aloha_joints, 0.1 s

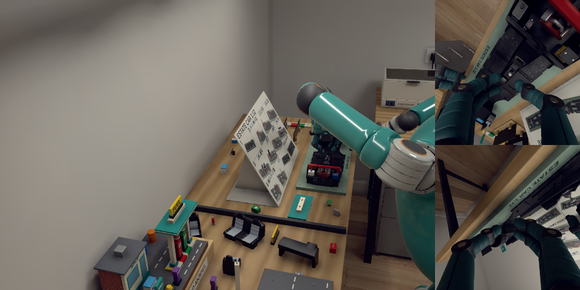R joints 56 89 -62 136 15 -47 24, 494 -257 857, 75 20 -63, 10 90 41, 20, tips 0 -19 145, 12 18 147, -12 18 147. L joints 126 23 -105 70 -58 56 128, 525 -113 891, 1 -22 -98, 42 88 -19, 22, tips 0 20 145, 12 -19 146, -12 -19 147. Torso joints 430. Base. Camera -343 1147 1688, 69 -57 -46, -66 -75 -6
[2.193, 0.401, -1.839, 1.227, -1.007, 0.986, 2.228, 0.18, 0.000, 0.020, 0.145, 0.012, -0.019, 0.146, -0.012, -0.019, 0.147, 0.981, 1.560, -1.081, 2.367, 0.255, -0.815, 0.416, 0.16, 0.000, -0.019, 0.145, 0.012, 0.018, 0.147, -0.012, 0.018, 0.147, 0.430, 0.000, 0.000, 0.000]

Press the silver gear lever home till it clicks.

[2.171, 0.398, -1.827, 1.210, -1.008, 0.996, 2.162, 0.18, 0.000, 0.020, 0.145, 0.012, -0.020, 0.146, -0.012, -0.019, 0.147, 0.981, 1.559, -1.081, 2.366, 0.256, -0.814, 0.415, 0.16, 0.000, -0.019, 0.145, 0.012, 0.018, 0.147, -0.012, 0.018, 0.147, 0.430, 0.000, 0.000, 0.000]
